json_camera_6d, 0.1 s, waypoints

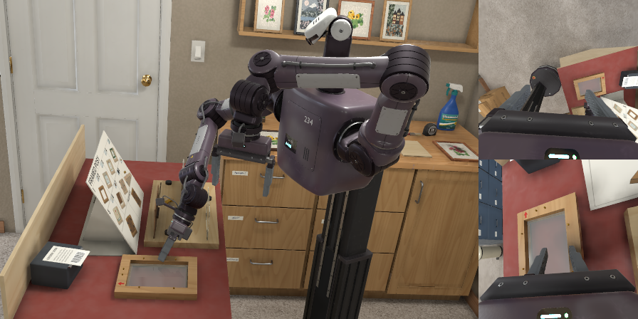R -237 299 1651, -47 88 -4, -10 -1 99, 42. L 3 58 1214, -9 91 41, -95 -20 23, 110. Base. Camera 1020, 9 -91 -41
{"right": {"position": [-0.237, 0.299, 1.651], "rotation": [-0.877, -0.471, -0.096, -0.103, -0.011, 0.995], "gripper": 0.042}, "left": {"position": [0.003, 0.058, 1.214], "rotation": [-0.287, 0.373, -0.882, -0.954, -0.195, 0.228], "gripper": 0.110}, "base": [0.000, 0.000, 0.000]}

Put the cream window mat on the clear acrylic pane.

{"right": {"position": [-0.236, 0.287, 1.647], "rotation": [-0.880, -0.465, -0.094, -0.100, -0.013, 0.995], "gripper": 0.038}, "left": {"position": [0.003, 0.058, 1.214], "rotation": [-0.287, 0.373, -0.882, -0.954, -0.195, 0.228], "gripper": 0.110}, "base": [0.000, 0.000, 0.000]}
